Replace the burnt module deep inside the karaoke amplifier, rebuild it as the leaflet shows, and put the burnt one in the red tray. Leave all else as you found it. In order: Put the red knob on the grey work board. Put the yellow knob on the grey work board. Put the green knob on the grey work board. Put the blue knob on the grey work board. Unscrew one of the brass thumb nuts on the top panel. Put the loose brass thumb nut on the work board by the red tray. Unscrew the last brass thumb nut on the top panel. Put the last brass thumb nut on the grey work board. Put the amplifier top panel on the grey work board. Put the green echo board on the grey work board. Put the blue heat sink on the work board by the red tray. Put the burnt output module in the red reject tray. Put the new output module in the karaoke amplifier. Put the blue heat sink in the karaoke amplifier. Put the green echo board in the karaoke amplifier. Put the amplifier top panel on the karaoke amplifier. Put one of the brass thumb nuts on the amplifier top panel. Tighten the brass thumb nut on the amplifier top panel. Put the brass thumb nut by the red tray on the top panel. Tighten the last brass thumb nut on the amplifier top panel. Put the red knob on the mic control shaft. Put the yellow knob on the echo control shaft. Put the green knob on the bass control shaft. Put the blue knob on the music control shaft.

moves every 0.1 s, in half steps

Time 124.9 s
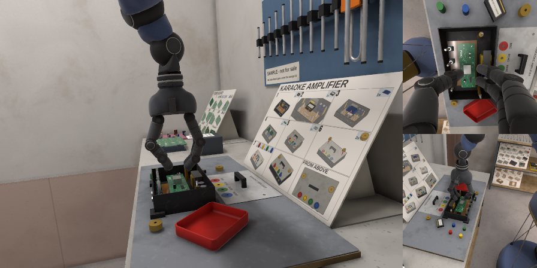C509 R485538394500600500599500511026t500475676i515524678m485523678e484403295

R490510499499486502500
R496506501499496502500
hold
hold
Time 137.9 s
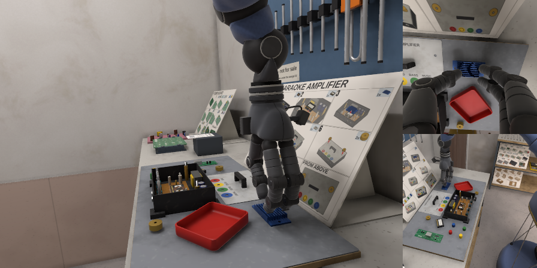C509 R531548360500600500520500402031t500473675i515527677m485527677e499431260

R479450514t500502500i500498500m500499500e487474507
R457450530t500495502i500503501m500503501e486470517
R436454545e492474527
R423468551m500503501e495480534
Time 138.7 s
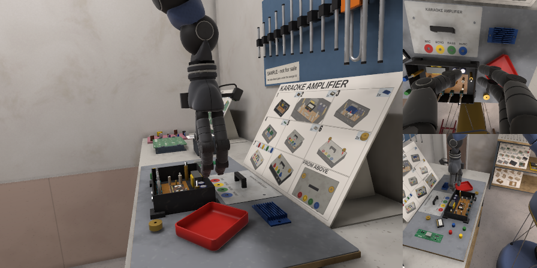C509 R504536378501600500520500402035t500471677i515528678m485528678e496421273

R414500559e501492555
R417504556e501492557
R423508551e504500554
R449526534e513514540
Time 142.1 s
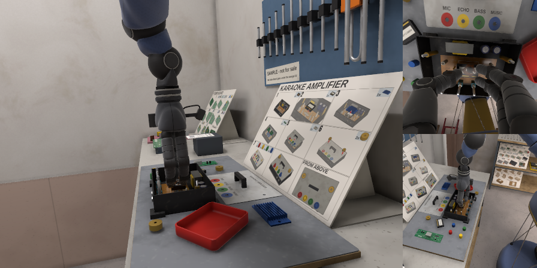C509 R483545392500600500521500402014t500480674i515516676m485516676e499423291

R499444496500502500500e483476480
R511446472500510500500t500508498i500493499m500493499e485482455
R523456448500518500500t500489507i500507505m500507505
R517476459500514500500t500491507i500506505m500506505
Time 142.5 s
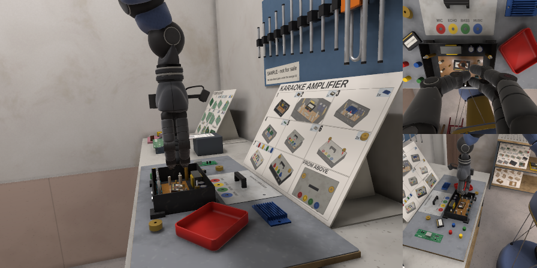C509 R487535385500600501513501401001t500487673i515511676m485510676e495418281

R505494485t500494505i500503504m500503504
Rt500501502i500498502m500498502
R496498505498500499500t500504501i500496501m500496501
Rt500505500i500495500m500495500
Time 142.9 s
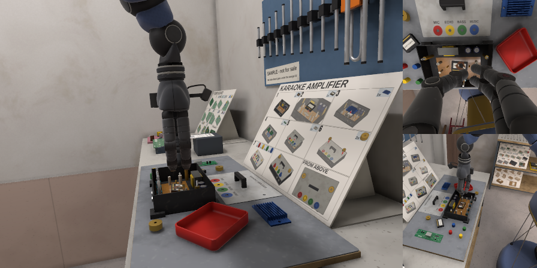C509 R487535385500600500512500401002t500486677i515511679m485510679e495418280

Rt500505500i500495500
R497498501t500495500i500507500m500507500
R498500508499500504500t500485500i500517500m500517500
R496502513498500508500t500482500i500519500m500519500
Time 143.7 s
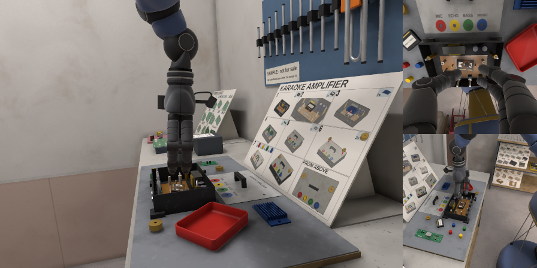C509 R486538390488599497512499401035t500471677i515528679m485527678e498422286

R498518518496500513500
R496520513496500511500
R498520508
R499516504499502504500
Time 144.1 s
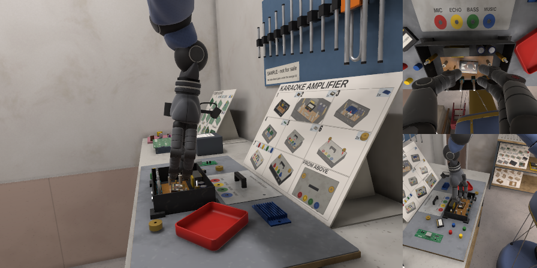C509 R486543392481598495512497401035t500471677i515528679m485528678e501426290

R497512503
R497510501500500500500
R497508501
R497504501
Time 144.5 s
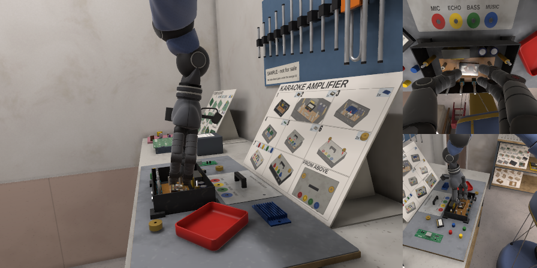C509 R486545393481598495511497401035t500471677i515528679m485528678e502428291

hold
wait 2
R496502499
R495508496
R494512498
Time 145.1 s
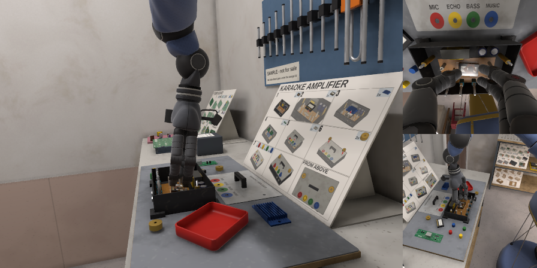C509 R486546392481598495511497401035t500471677i515528679m485528678e503429291

R494512498e504506499
R496510501e502504501
R496506501
R496504501
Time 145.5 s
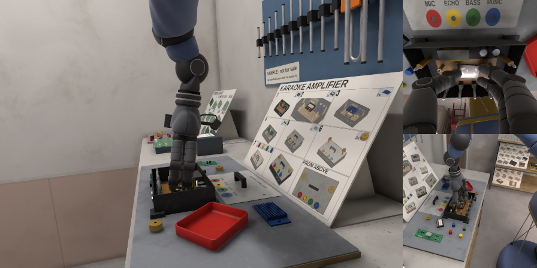C509 R485549392481598495511497401035t500471677i515528679m485528678e503429292

hold
hold
R498500499t500505500i500495500m500495500
Ri500494500m500494500
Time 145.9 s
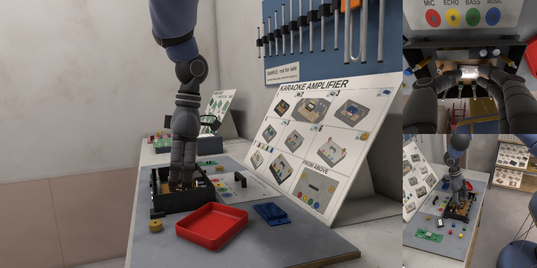C509 R485549392481598495511497401030t500473677i515525679m485525678e503430292

Rt500506500i500494500m500494500
Rt500501499i500499499m500499499
Rt500508497i500493497m500493497
Rt500515494i500488495m500488495
Rt500521492i500483494m500483494
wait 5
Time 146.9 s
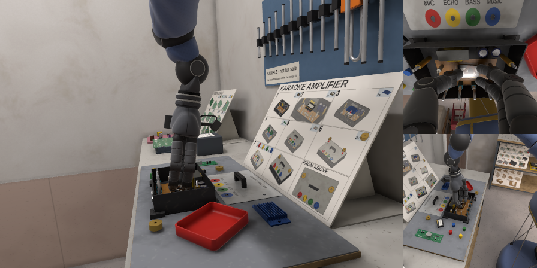C509 R485550392481598495511497401028t500474677i515524678m485524678e503430292

R496492501501500498500
R496486501502500494500
R496478501502500494500
R497472501502500494500
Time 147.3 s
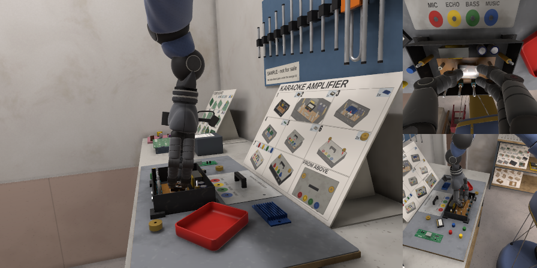C509 R485547392483599496512498401028t500474677i515524678m485524678e502428291

R497458501502500494500
R499446497500502494500
R508444473499508496500
R521452446501516496500e484482432
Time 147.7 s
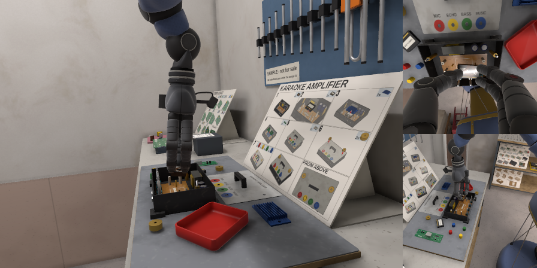C509 R487536388488599498507498400028t500474677i515524678m485524678e498423285

R532472424502522494500e487494410
R537488411500526494500e493512403
R538498407497528495500e493520403
R537502409497530495500e490522407
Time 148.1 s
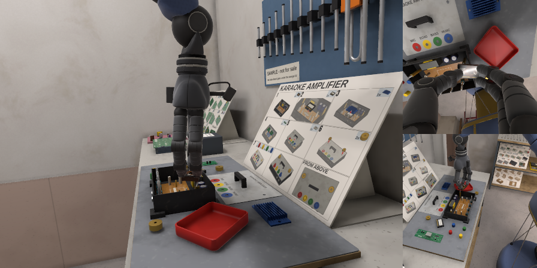C509 R496534368491600500486499401028t500474677i515524678m485524678e496423264

R536508413498530493500e490526411
R533514422498526493500e491526422
R526528439497520495500e497528444
R515536459497514495500
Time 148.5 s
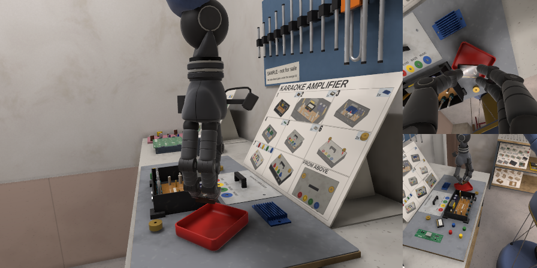C509 R503539352495600501469500405028t500474677i515524678m485524678e494429247

R507532479498508493500
R500522494498504493500
R496510501497502495500
R497502501497500495500
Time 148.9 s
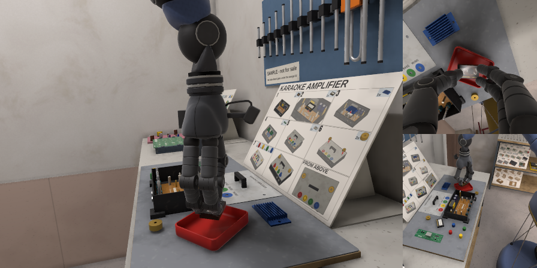C509 R503544351499600500466500406028t500474677i515524678m485524678e495432245

hold
R497496501
hold
hold
R496502501
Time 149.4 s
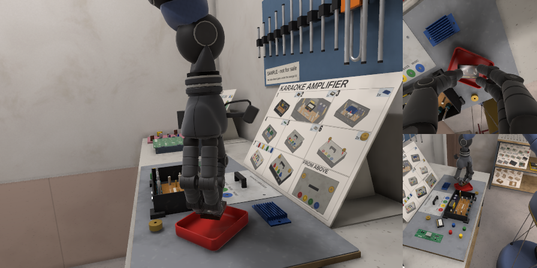C509 R503544350500600500466500406028t500474677i515524678m485524678e495431246

R494508498
R494516498
R494522498
R496520501
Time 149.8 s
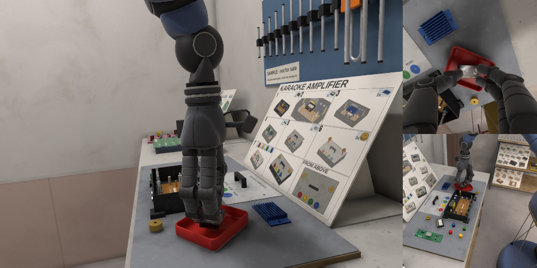C509 R503548350500600500466500406028t500474677i515524678m485524678e496434246

R497516501
R497510501
R498506499e502504494
R498502499e500502494
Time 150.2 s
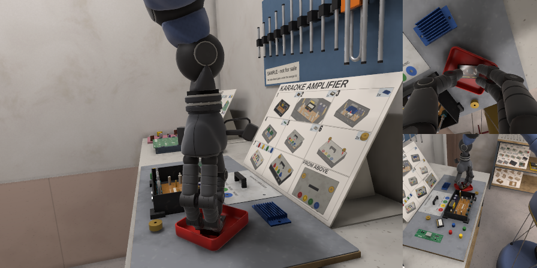C509 R503551350500600500466500406028t500474677i515524678m485524678e497435247

Re501504496
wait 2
R497498501t500519493i500486495m500485495
Rt500511496i500493497m500492497
Rt500501499i500501499m500500499
Rt500497500i500504500m500503500
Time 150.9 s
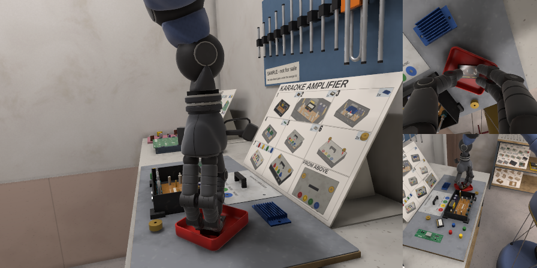C509 R503551350500600500466500406028t500474677i515524678m485525678e497435247

R497496501i500504500m500504500
R497494501t500496500
R497486501t500498500m500501500
R497472501
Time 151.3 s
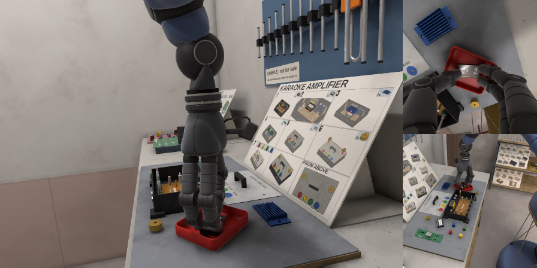C509 R503550350500600500466500406036t500470676i515528678m485528678e497434247

R496456505500506500500
R495444515500516500500
R493448548500530500500e497470537
R490460579500544500500e507468571
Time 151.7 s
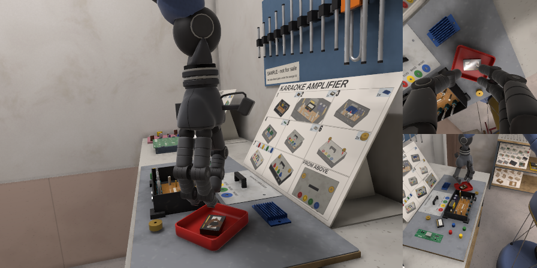C509 R502540355500600500454500411036t500470676i515528678m485528678e495429250

R488476599500556500500e518480590
R488488603500564500500e517486598
R486496603500570500500e503470604
R486498605502574501500e502476601
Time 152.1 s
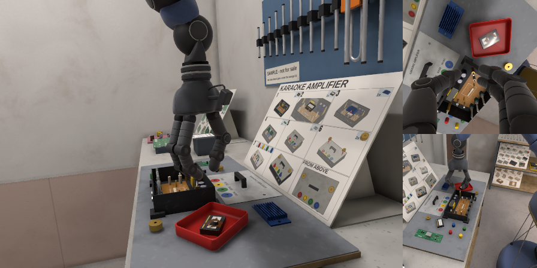C509 R501537374500600499423500437036t500470676i515528678m485528678e497422273

R485496606502576501500e512498596
R488498605502578501500e516514595
R488498603503578499500e512518594
R486498605503576499500e510520593
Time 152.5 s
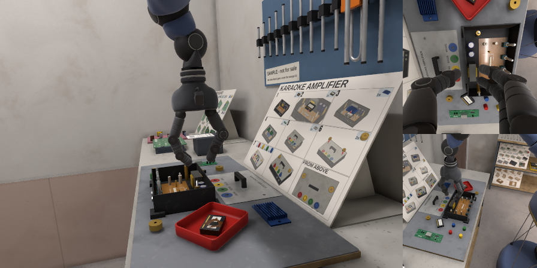C509 R498537398500600499400499491036t500470676i515528678m485528678e498422296

R486500605502574501500e496506599
R486504605500570500500e485494600
R487512601501564498500e491512596
R490520591503558499500e501530584
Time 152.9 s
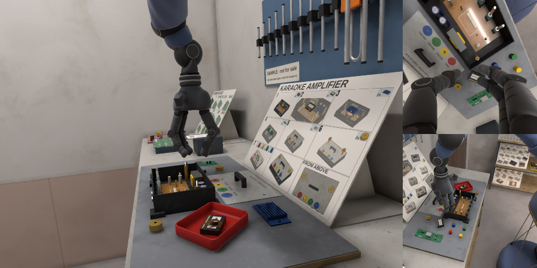C509 R495538424500600499414500550036t500470676i515528678m485528678e496423319

R493532569503546499500
R494538546503532499500
R497536524503520499500
R495526509501510498500
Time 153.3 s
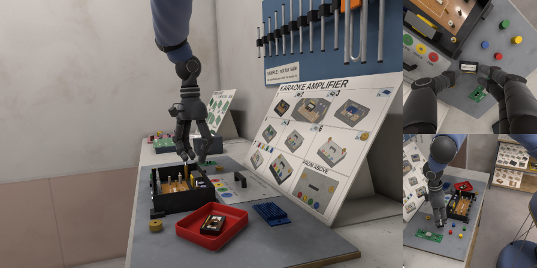C509 R494546435500600500430500572036t500470676i515528678m485528678e498430330

R497512503501504498500
hold
R498498499
hold
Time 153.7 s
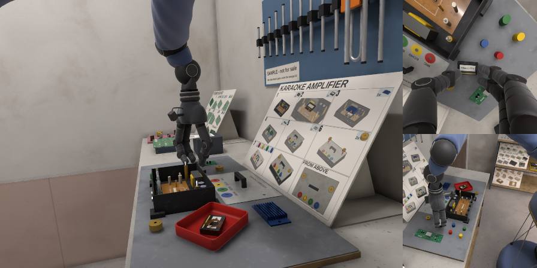C509 R494548436500600500431500573036t500470676i515528678m485528678e498431331

hold
hold
R498502499
R497506497
R497510497
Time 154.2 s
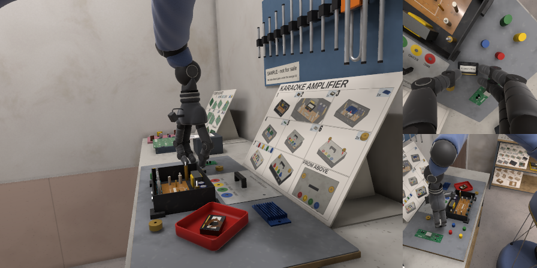C509 R494549435500600500431500573036t500470676i515528678m485528678e499432330

R498512499
R498508499
R497504501t500504500i500496500m500496500
R497502501t500505500m500495500
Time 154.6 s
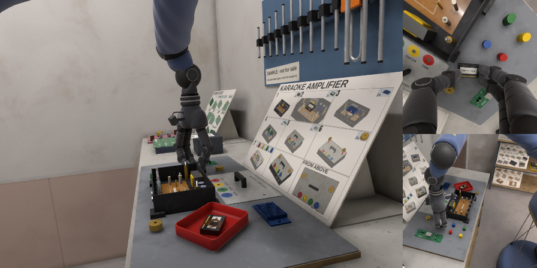C509 R494551435500600500431500573035t500470676i515528678m485528678e499433330

Ri500496500m500495500
Rt500505500i500495500m500495500
Rt500499500m500500499
R498500499t500504499i500498499m500496499
Rt500512496i500492497m500491497
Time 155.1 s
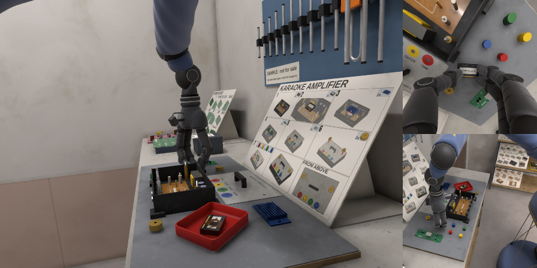C509 R494552435500600500431500573028t500473677i515524678m485524678e499434330

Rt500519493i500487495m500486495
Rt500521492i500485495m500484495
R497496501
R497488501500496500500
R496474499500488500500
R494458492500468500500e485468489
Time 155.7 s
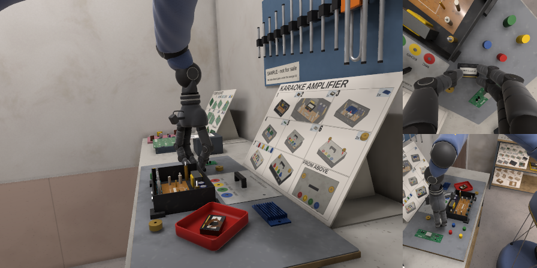C509 R494549435500600500428500570028t500474677i515524678m485524678e499432330

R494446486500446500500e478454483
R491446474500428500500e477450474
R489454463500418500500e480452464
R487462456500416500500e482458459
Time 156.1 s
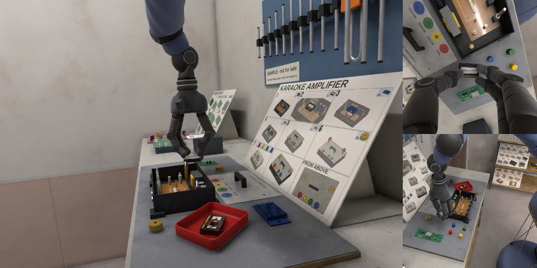C509 R493539429500600500403500525010t500484673i515517676m485517676e494421323

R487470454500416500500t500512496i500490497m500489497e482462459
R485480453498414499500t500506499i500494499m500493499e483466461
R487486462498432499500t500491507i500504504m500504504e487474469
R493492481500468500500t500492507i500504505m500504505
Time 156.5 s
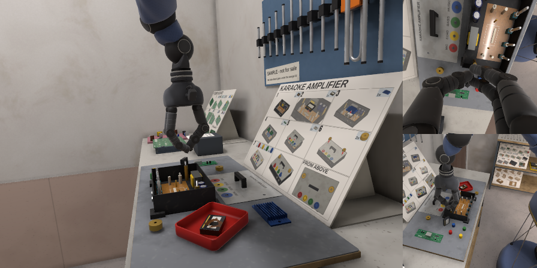C509 R490534420500600500405500470000t500494670i515508674m485507674e490412314

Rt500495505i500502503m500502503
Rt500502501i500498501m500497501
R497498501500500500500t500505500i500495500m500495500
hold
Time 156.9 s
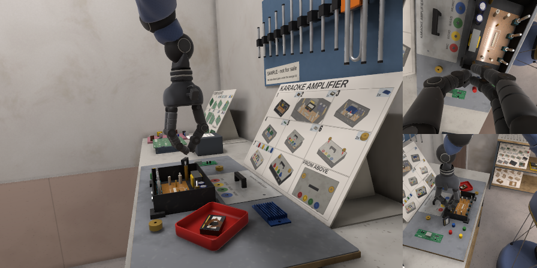C509 R490534419500600500407500462000t500489676i515511678m485509678e489412313

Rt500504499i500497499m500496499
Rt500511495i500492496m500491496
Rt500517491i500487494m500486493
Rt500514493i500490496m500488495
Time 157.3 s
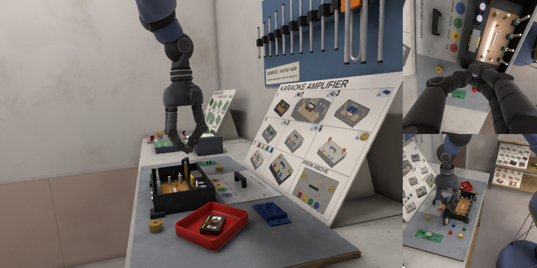C509 R490534418500600501407500462000t500495675i515506676m485505677e489412313

Rt500507497i500495498m500493497
R496498505500506500500t500504498i500498499m500496498
R494498513498516499500t500493500i500507501m500506500
R492498518498524499500t500484501i500515501m500516501
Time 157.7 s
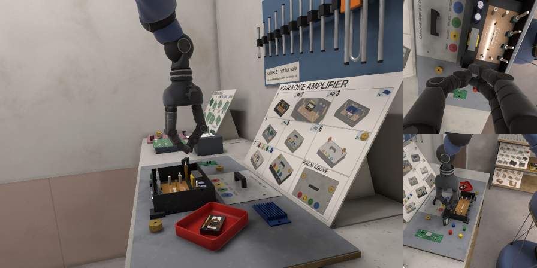C509 R490534420500600500405500468000t500493675i515507677m485506677e490413315

R491498522500530500500t500482501i500516501m500518501
R494498519500532500500t500487501m500513501
R495498517500532500500
R493498517500532500500t500499500m500501500
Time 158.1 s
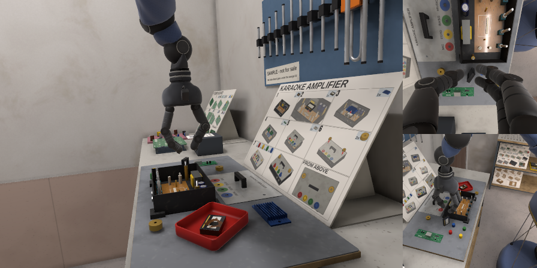C509 R489534424500600500400500491024t500476676i515522678m485523678e491415318

R493500517500532500500e503510518
R493500517500532500500
R492500518500532500500
R492504518500530500500
